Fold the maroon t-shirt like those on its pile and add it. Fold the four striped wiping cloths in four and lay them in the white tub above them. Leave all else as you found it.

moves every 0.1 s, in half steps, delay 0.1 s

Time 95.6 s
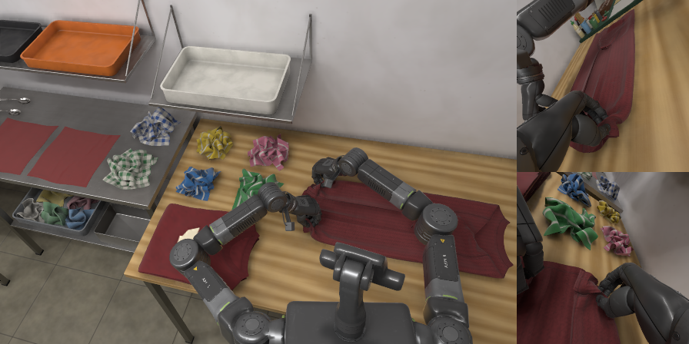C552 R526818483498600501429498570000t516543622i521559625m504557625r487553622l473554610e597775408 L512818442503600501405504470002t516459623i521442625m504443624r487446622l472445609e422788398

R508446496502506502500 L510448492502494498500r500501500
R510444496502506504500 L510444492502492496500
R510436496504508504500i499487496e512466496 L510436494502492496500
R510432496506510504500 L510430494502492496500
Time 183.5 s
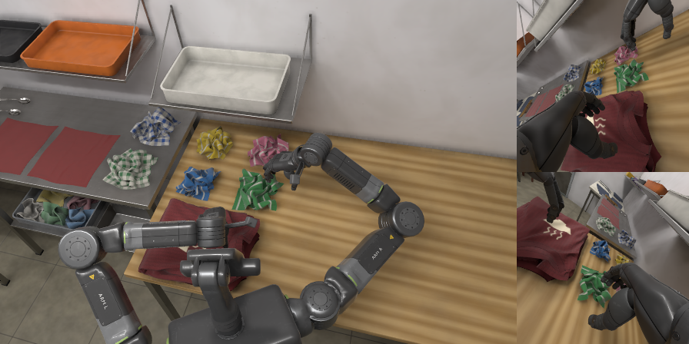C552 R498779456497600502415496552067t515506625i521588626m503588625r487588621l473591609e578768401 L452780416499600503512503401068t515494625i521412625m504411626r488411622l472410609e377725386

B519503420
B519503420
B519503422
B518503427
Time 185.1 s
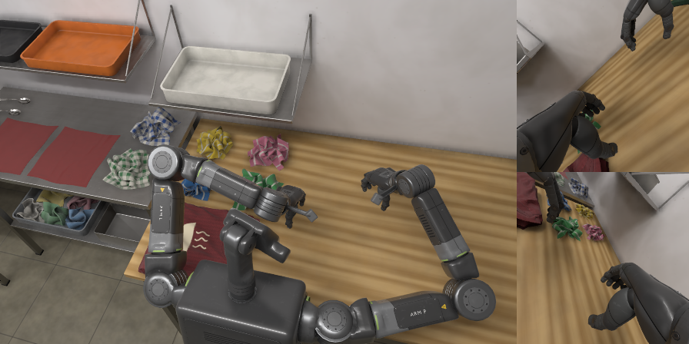C552 R560779437498600503453496588067t515506625i521588626m503588625r487588621l473591609e600768352 L500779427501600503460503409068t515494625i521412625m504411626r488411622l472410609e417725437

R478500508m501498500r501499500l500499500 L484498512500504500500t500499500i500502500m500502500r500501500l500501500
R454504515502498500500t501502500i500499500m501499500r501496500l500496500 L466498528502510498500t500496500m500501500r500504500l500503500
R424508527t501511500i500495500m500497500r500496500 L443500547502518498500t501488499i500507500m500503499l500503500
R407514535502498500500t500503500i500496500m500496500r500496500l500496500 L431502557502522498500t500497500i500505500m500504500r500504500l500503500
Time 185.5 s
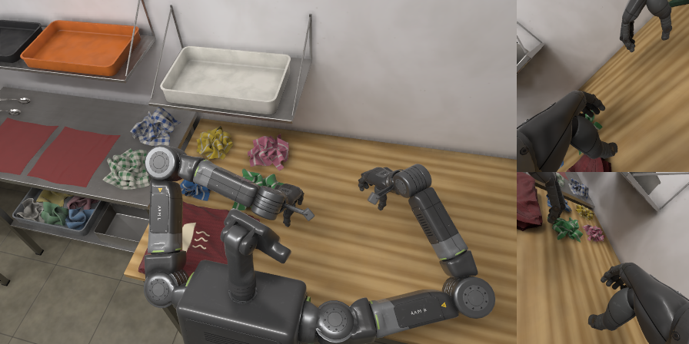C552 R555780439498600504453496588066t515507625i521588626m504587625r488586621l473587609e599768357 L496780430502600504456504411064t515492625i521413625m504413626r488414622l473413609e408729440

R399516539504496502500t500503500i500496500m500495500r500496500l500497500 L427504561502524498500t500497500i500504500m500505500r500504500l500503500
R401520537t500503500i500496500m500495500r500495500l500495500e481498564 L429506561504524496500t500498500i500504500m500505500r500505500l500505500e386552504
R406520533504496502500t500503500i500496500m500495500e479496562 L433508557504524498500t500497500m500505500r500505500e392550496
R408520531504496502500t500503500i500495500m500495500r500495500l500495500 L435508553504526498500t500495500i500503500m500501500r500506500l500505500e400552489
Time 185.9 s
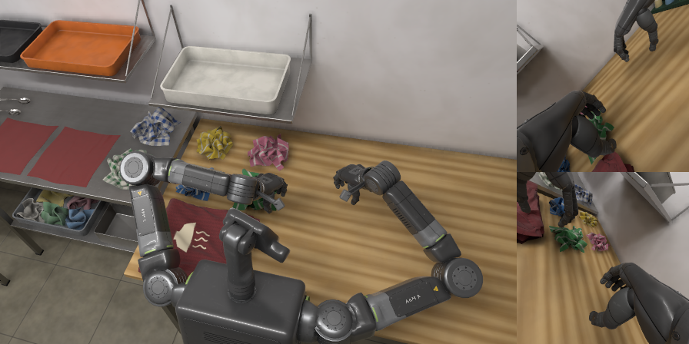C552 R536784447497600505451494587054t515513625i521582626m504582625r488581621l473582609e595768370 L482781443504600505442507419053t515486624i521420625m504418625r488419622l473418609e386739441

R410522531504496502500t500503500i500495500m500495500r500496500 L439510551502526498500t501487498i500507499m500504499
R412526533504498502500t500504500i500495500m500495500r500495500l500495500 L441510549502524496500t500497500i500504500m500504500r500504500l500504500
R414528531504498502500t500504500i500495500m500495500r500496500 L445514545502524498500t500498500i500504500m500505500r500504500l500504500
R418526529504498502500t500505500i500494500m500495500r500495500l500495500 L451514543504524498500t499499501i500503501m500504501r500505500l500505500
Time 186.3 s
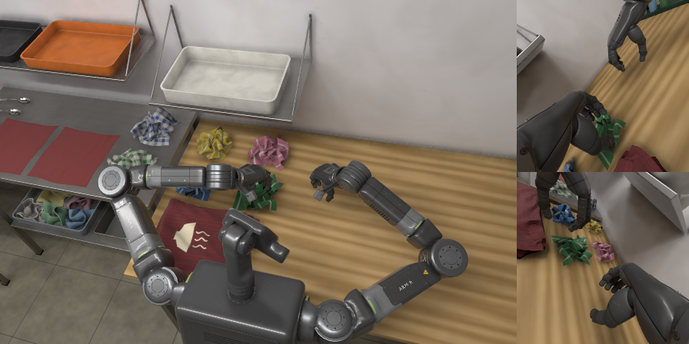C552 R518789453496600507449491586044t515517625i521576626m504575625r488576622l473577609e589768382 L471783453507600506429509430040t516479624i521425625m504423625r488424622l473422609e369749437

R422528527504498502500t500505500i500495500m500496500r500496500 L453516539504524496500i500504500m500505500r500504500l500504500
R422530529504498502500t500505500i500494500m500495500r500495500l500495500 L455520537504526496500t500497500i500505500m500505500r500505500l500505500
R420534529506498502500t500505500m500496500r500496500 L455528537502526496500t500496500i500505500m500505500l500504500
R420536527506498504500t500504499i500497499m500499500r500494500l500494500e455514553 L459534535502526496500t500496500i500505500m500505500r500505500l500505500
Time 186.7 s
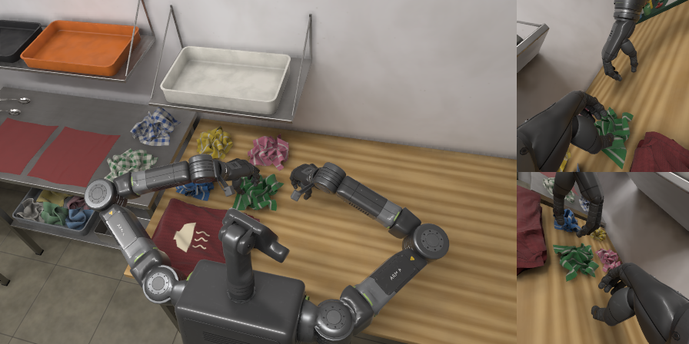C552 R502795459494599509448489585032t515522625i521569626m504570625r488570622l473572609e580771394 L462787461510599506418512444033t515477624i521430625m504429625r488430622l472428609e359758432

R424538525t500512497i500493498m500497499r500496500l500496500 L462540533502524496500t500496500i500504500m500505500r500504500l500504500e466536478
R432540525504500504500t500505500i500495500m500495500r500496500l500496500 L466544530504524496500t500496500i500505500m500505500r500505500l500505500e472532480
R442538519506498502500r500497500l500497500 L472546524504524496500t500496500i500504500m500505500r500504500l500504500e478532484
R454540513506498502500t500500501i500498501m500496500r500497500l500497500 L478552516502524496500t500496500i500504500m500505500r500503500l500503500e482534488
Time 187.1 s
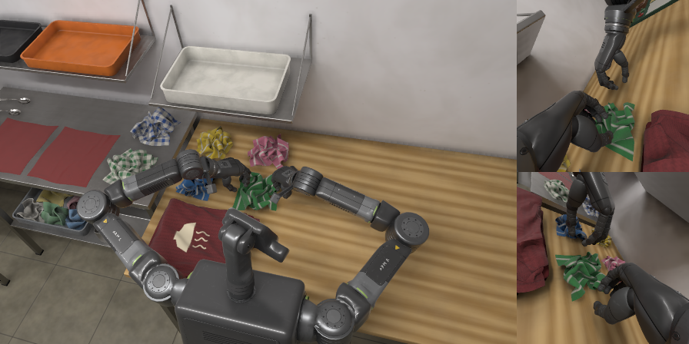C552 R487803465492599512448486584019t515531624i521563625m504565625r488565622l472567609e572774403 L454796468514599506410515458022t515472624i521436625m504435625r488436622l472434609e353765428

R468540508506498502500i500499500m500499500 L484554510502520496500t500497499m500501499e486528490
R480538504504500504500t501510497i500495498m500497499 L488556504502514496500t501490497i500506498m500502499l500501500e486520488
R486540500504500504500t500501500i500499500m499500500 L490562496502508496500t500499500i500501500m500501500e488524488
R490536500504500504500t500506498i500496499m500498499 L492562492502506496500t500495499i500503499m500503500e488524488
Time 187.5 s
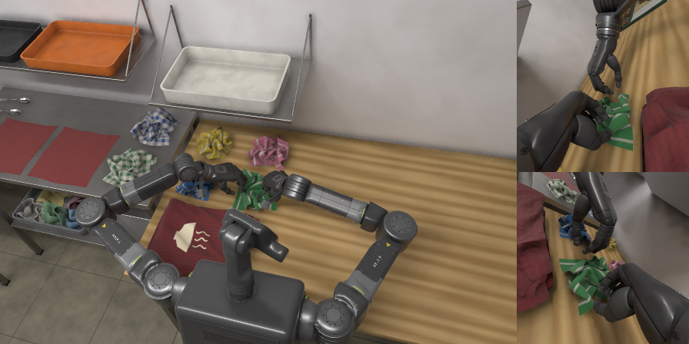C552 R481812467490598515447482583011t516535623i521560624m504562625r488562622l472564609e569780404 L451807470518598505406518470011t516465623i521441624m504438625r488438622l472436609e350770425

R494532498504500502500t500509497i500494499m500498499 L496556490502504496500t500491497i500504498m500503499
R498522498t499498501i500501501m500499501 L498540492t499502501i500498500m500499500
R500510498t500498501i500501501m500501501r500495500l500495500 L500522494m500498501
Rt499492503i500505501m500501501r500499500l500499500 Li500495502
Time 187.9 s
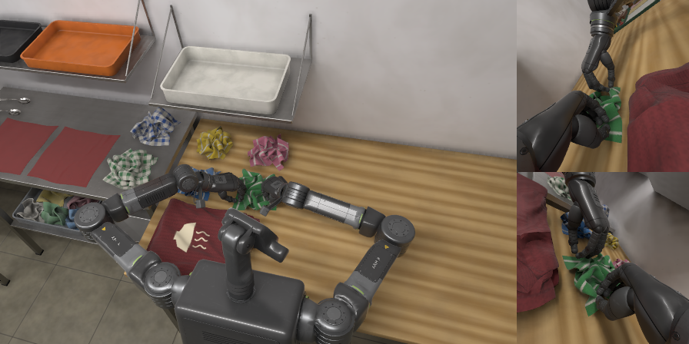C552 R479818467489598517448480583006t515538623i521558625m504561625r488562622l472564609e569783404 L450817469520598506406521472007t515462623i521442624m504440624r488438622l472436609e349774424

Rr500501500l500501500
Rt500497501
hold
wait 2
R504498496 L504496496
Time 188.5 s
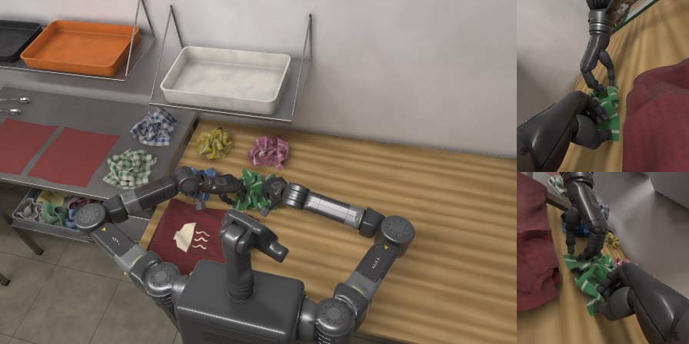C552 R479818467489598517448480583014t515532625i521561625m504562625r488562622l472564609e569783404 L450818468520598506406521472014t515467624i521438625m504438626r488438622l472436609e349774424

hold
R504498498
hold
hold
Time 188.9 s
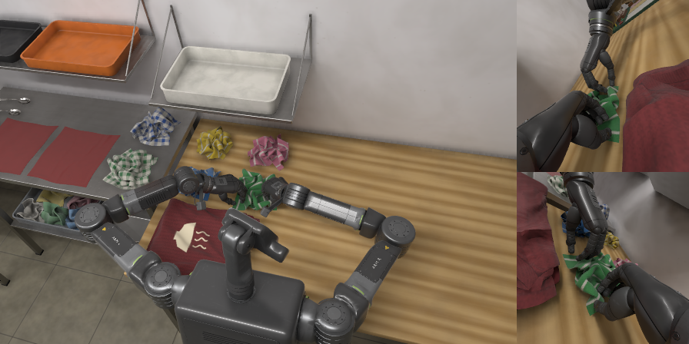C552 R480818467489598517447480583014t515532625i521561625m504562625r488562622l472564609e569783404 L450818468520598506406521472014t515467624i521438625m504438626r488438622l472436609e349774424

hold
R502504498 L502504498
R502510498 L502510498
R502516500 L502516498
R502516500 L502516498
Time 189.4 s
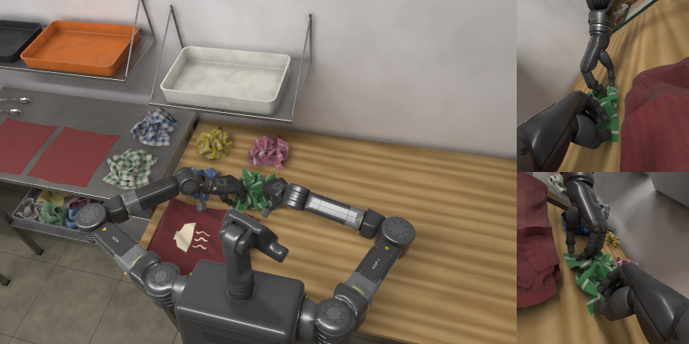C552 R480820467489598517448480583014t515532625i521561625m504562625r488562622l472564609e569785404 L450820468520598505406521472014t515467624i521438625m504438626r488438622l472436609e349774424

R502516500502500500500 L500516498
R502514498t500499500i500501500m500501500r500501500l500501500 L500514498t500502500i500499500m500499500r500499500l500499500
R502508496500500500500 L498508500
R504502492498500500500t500497500i500503500m500502500r500502500l500502500 L496502502500500502500t500503500i500498500m500498500r500498500l500498500
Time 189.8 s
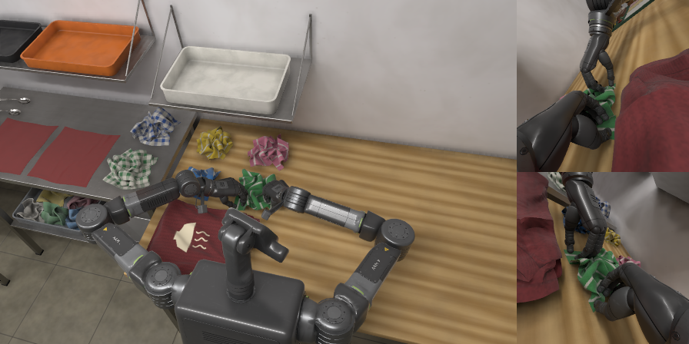C552 R480822467489598517448480583014t515533624i521562625m504562625r488563622l472565609e569786403 L450822468520598506406521472015t515467624i521438625m504438626r488437622l472435609e349775424

R504502490496500498500t500495500m500502500r500502500l500502500 L494502504498500504500t500505501i500497500m500498500r500498500l500497500
R506502486496500498500t500493501m500502500r500502500l500502500 L492500504498498506500t500507501m500498500r500498500
R506500484496500496500t500490501i500503500m500504500r500503500l500503500 L490500504498498506500t500510501i500497500m500497500r500497500l500496500
R506500484494500496500t500490501m500503500r500503500 L488500504500498506500l500498500
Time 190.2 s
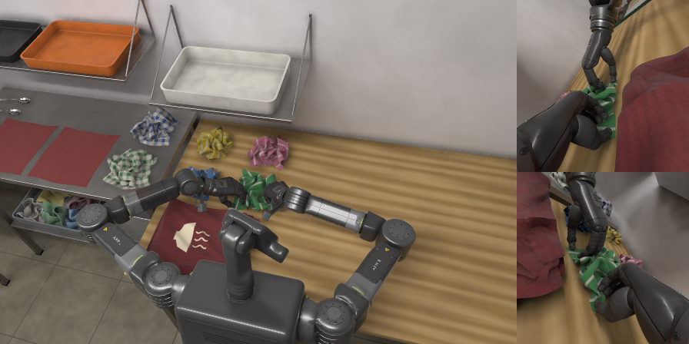C552 R481823465491598515447482583019t515531624i521565625m504565625r488565622l472567609e570786403 L449823469517598505406518471019t516469624i521435625m504435626r488435622l472432609e349775424

R506500484t500488501i500504500m500504500r500504500l500504500 L488500506500498506500t499512501i500496500m500496500r500496500l500496500
R506502484494500498500t500490501 L488500506498498506500t499511501i500497500l500498500
R508502484494500498500t501488500i500505500m500504500r500504500l500505500 L488502506498498506500t499513501i500495500m500495500r500495500l500495500
R506502484494500496500i500503500 L488502504498498506500i500497500m500497500r500497500l500497500
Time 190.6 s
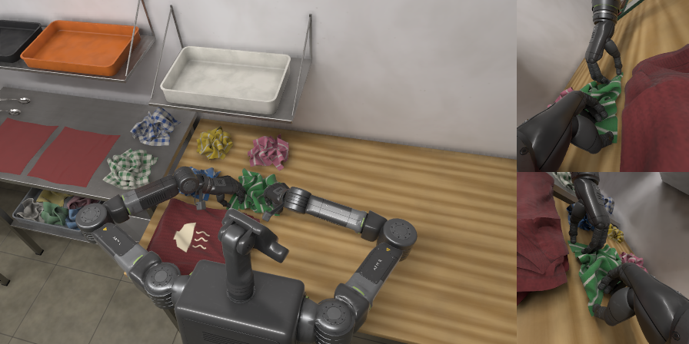C552 R482822463492599511447486584031t515523624i521569625m504569625r488570622l472572609e570785403 L446822471513599504406514470031t515477624i521431625m504431626r488430622l472429609e349774424

R506502486t501489500i500504500m500503500r500503500l500503500 L490502504t499511500i500497500m500497500r500497500l500496500
R504502488498500498500i500502500m500502500r500502500 L492502502498498504500m500498500l500498500
hold
Rt500497501m500499500r500499500l500499500
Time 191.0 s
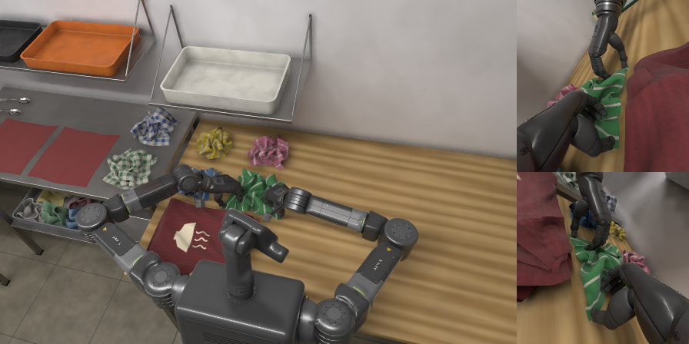C552 R483823461494599510447489584041t515516624i521573625m504572625r488573622l472574609e571784402 L445822471511599503406511469041t515484624i521428625m504428626r488427622l472425609e349774425

Rt500506500i500497499m500498499r500494500l500494500 Lt500498501i500502500m500502500r500504500l500504500
Rt500513499i500494499m500496499 Lt501491499i500504499m500503499r500506500l500507500
Rt501517498i500492499m500496499 Lt501485498i500506499m500504499
Rr500498500l501498500 Lt501486498i500506499m500504499r500504500
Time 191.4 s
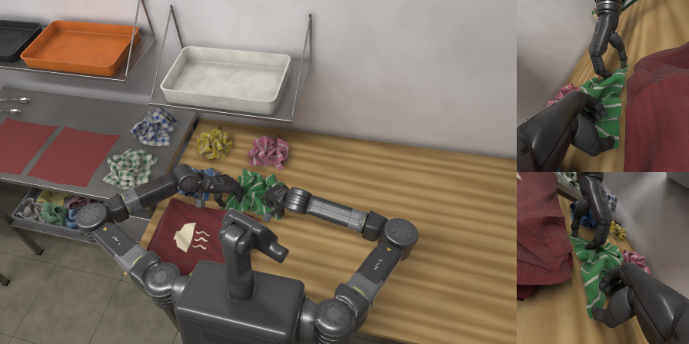C552 R483823461494599509447489584026t515527623i521567624m504569624r488567622l472569609e571784402 L444823471511599503406511469031t515477623i521432625m504430625r488433622l472431609e349774425

Rt500505499m500497500r500497500l501497500 Lt500494500i500503500r500503500l500502500
Rt500499500m500497500r500495500l500496500 Lt500500501m500502500r500503500l500503500
Rt499496501l500496500 Lt500502501m500502500r500503500l500504500
Rt499496502i500500501r500497500l500497500 L500498498t500503501r500503500l500504500
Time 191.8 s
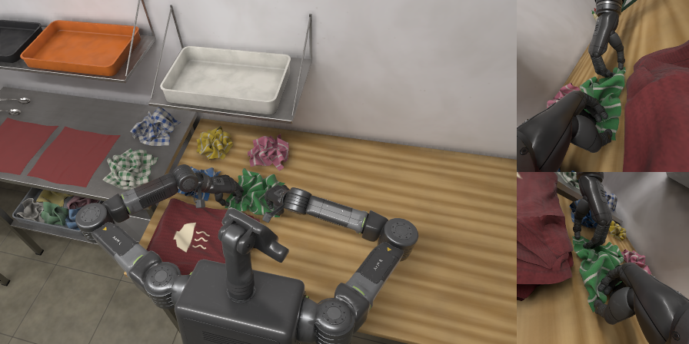C552 R483823461494599510447489584019t516531622i521564624m504565624r488563622l472565609e571784402 L444823471511599503406511469022t516471623i521435625m504433625r488436622l472434609e349774424

Rt499496502i500501501m500500501r500498500 Lr500503500
Rm500500501l500499500 Ll500502500
Ri500499500m500499500r500498500l500498500 Lt499503501m500501501
Rm500498500r500498500l500497500 L500498498502502498500i500500501r500501500
R504498494508500506500r500498500 L498496496504506490500
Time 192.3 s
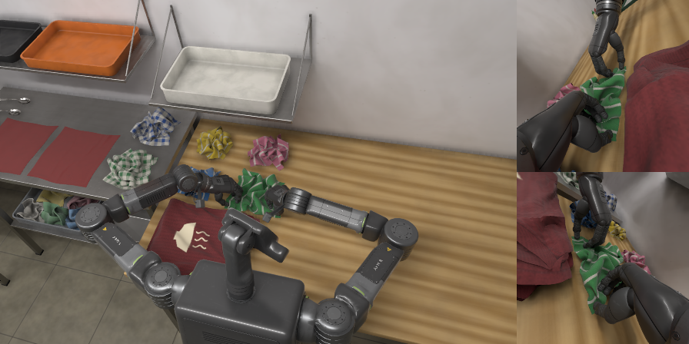C552 R483823461494599510447489584021t515529624i521564625m504565625r488560622l472562609e571784402 L444823471511599503406511469022t516472624i521435625m504434625r488439622l472437609e349774424

R506494488518500512500 L492496494504510480500i500501500m500501500r500502500l500501500
R510494484526500516500m500499500r500499500 L488494494506514476500t500501500i500502500m500502500l500502500
R510494482526500516500r500499500 L486494496506514474500t500501500r500502500
R512496482520500512500l500499500 L486496500506512478500
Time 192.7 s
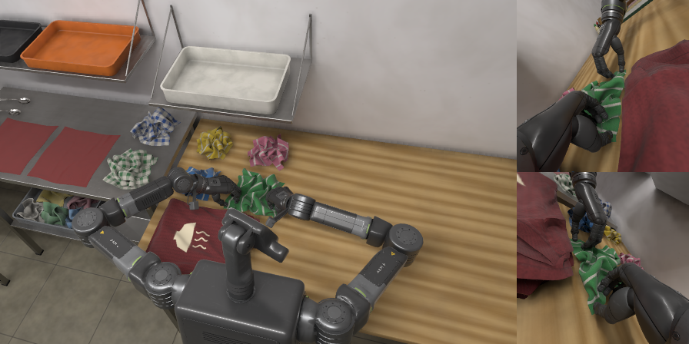C552 R484822459486597521448475582020t515528624i521564625m504563625r488559622l472560609e576790396 L443822471523597505406524476022t515473624i521436625m504436625r488441622l472439609e345776419

R512496482514500508500 L484496502504508486500i500501500l501501500
R512498482 L482496502502506492500m500501500r500501500
R514498480504500502500 L480496502
R514498476 L478498504500502498500t500499500l500501500
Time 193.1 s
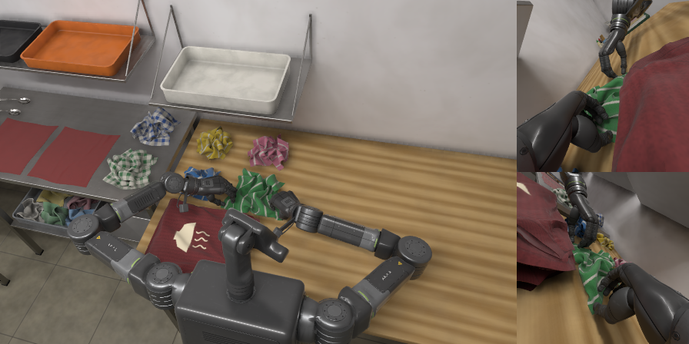C552 R486821456482594529450465579020t515528624i521564625m504563625r488558622l472559609e580793391 L440821471533594506407533482021t515473624i521437625m504437625r488442622l473440609e343778416

R516498476e518494480 L478498504500502498500t500503500i500493500m500493500r500492499l500492500
R510498484 L486498502t500507500i500491500m500490500r500486500l500486500
R506498494i500499500 L494498500t500506500l500487500
Lt500505501r500491500l500492500
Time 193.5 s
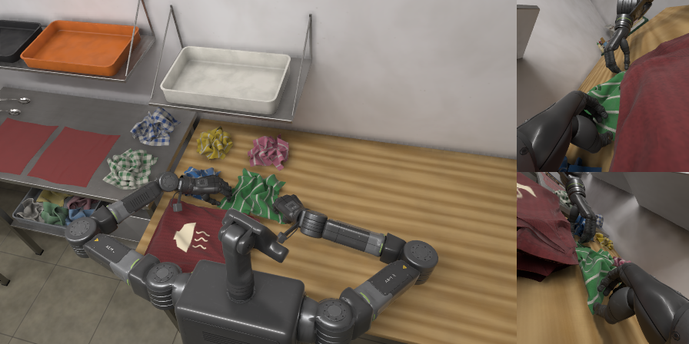C552 R488821453481594530450465579021t515528624i521564625m504563625r488558622l472559609e582792388 L436821472534594506408535483031t515476624i521430625m504430625r488433621l473430609e342778414

Rm500499500 Lt500504501r500496500
Rr500499500
L500500498t500504500
R500498498498496498500i500501500m500501500r500501500l500501500 L502500498500500504500t500504500
